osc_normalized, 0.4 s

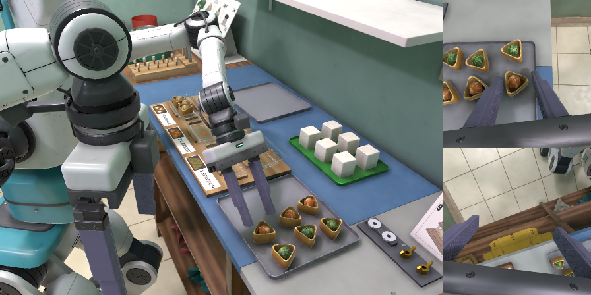R 342 -376 261, 0 0 -100, 0 100 0, 128. L 509 -109 70, 37 -46 -80, -77 -63 1, 50. Base. Camera 485 -688 616, -8 83 -55, 100 8 -1

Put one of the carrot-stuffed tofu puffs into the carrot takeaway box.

[0.000, 0.000, 0.000, 0.000, 0.000, 0.000, -1.00, 0.012, -0.010, -0.027, 0.000, 0.000, 0.000, 0.23, 0.000, 0.000, 0.000]
